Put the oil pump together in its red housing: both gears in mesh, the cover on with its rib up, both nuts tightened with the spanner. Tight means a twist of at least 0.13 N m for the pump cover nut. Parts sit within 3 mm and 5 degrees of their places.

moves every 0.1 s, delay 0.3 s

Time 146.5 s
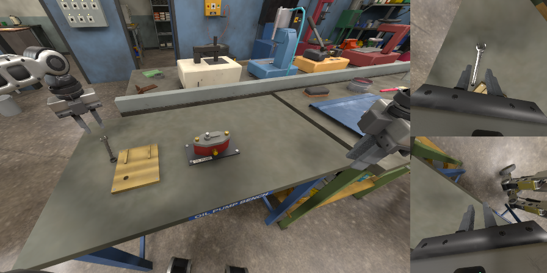C543 R587565295500600500462500407020e630528240 L404576340500600500578500563032e382526272 E507543

hold
hold
hold
hold
hold
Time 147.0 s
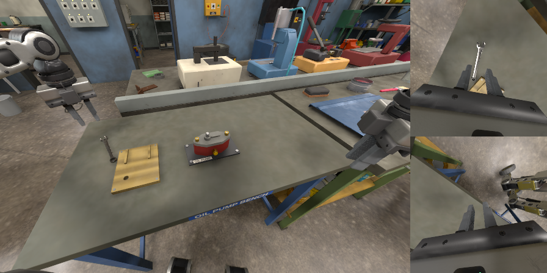C543 R587565295500600500462500407020e630528240 L404570340500600500578500563032e382524273 E507543

hold
hold
hold
hold
hold
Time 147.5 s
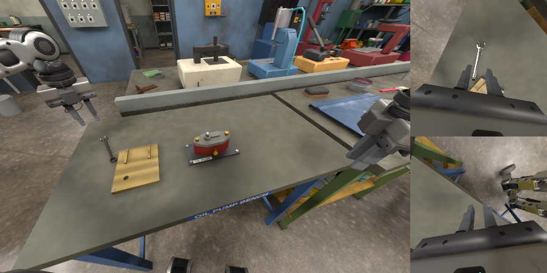C543 R587565295500600500462500407020e630528240 L404570340500600500578500563032e382524273 E507543

done
